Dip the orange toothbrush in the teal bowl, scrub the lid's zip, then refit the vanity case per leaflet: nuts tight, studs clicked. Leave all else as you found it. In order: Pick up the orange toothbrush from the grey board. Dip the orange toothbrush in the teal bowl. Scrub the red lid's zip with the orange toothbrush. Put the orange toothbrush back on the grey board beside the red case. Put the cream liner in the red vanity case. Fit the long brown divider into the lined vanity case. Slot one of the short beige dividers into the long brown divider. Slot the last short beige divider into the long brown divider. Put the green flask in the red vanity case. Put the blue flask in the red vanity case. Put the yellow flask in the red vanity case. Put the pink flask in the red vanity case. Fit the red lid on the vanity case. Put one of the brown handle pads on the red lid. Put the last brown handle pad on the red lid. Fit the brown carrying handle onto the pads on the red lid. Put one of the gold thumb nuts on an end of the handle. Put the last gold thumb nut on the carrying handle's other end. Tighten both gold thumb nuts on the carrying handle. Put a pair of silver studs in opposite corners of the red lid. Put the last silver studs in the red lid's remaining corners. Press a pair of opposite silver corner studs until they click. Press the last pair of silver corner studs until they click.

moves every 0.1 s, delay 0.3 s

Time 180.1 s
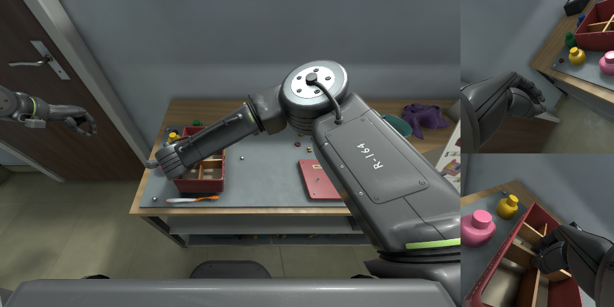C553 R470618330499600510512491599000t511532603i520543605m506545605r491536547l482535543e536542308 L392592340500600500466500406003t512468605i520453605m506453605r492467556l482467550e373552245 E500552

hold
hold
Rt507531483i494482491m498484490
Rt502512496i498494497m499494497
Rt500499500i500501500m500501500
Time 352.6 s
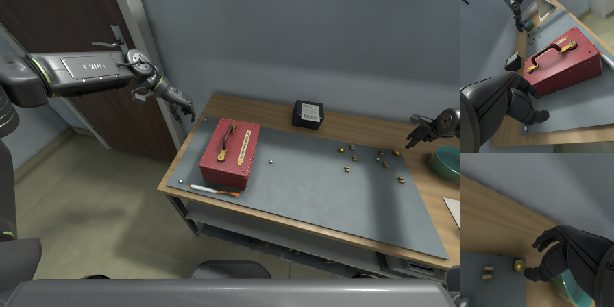C553 R669616352500600500571500571039t512513604i520565605m505566605r492534555l482533550e622555268 L463596359500600500400500491015t513480604i513441605m506464562r492466555l482467550e407534296 E500552

R497499499
hold
R498498499
hold
hold
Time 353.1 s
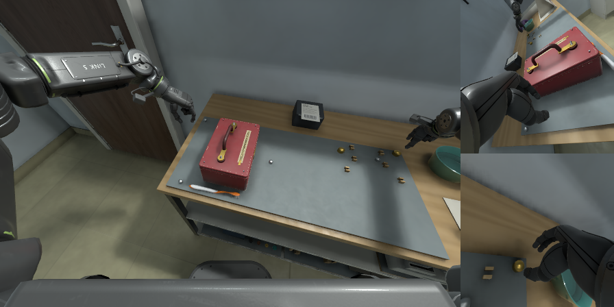C553 R669616352500600500571500571039t512513604i520565605m505566605r492534555l482533550e622555268 L463596359500600500400500491015t513480604i513441605m506464562r492466555l482467550e407534296 E500552

R499511498
R499523497
R499529496
R498528497
R499524497
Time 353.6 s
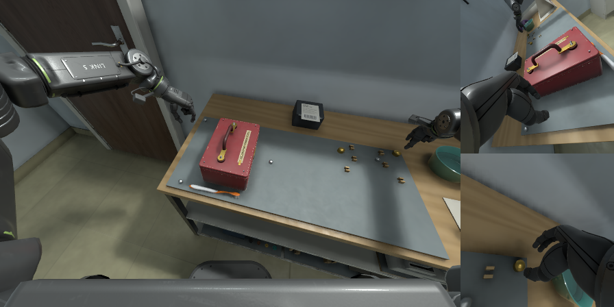C553 R669618351500600500571500571039t512513604i520565605m505566605r492534555l482533550e622555268 L463596359500600500400500491015t513480604i513441605m506464562r492466555l482467550e407534296 E500552

R499520498
R499512499
hold
hold
Rt500503500i500498500m500497500
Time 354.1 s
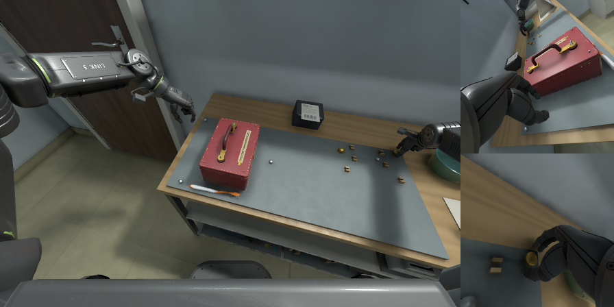C553 R669630351500600500571500571039t512513604i520565605m505566605r492534555l482533550e620560270 L463596359500600500400500491015t513480604i513441605m506464562r492466555l482467550e407534296 E500552

R498499499t500505500i500496500m500495500
R498500499t500505500
Rt500505500i500496500m500495500
Rt500504500i500496500m500495500
Rt500504500i500496500m500495500
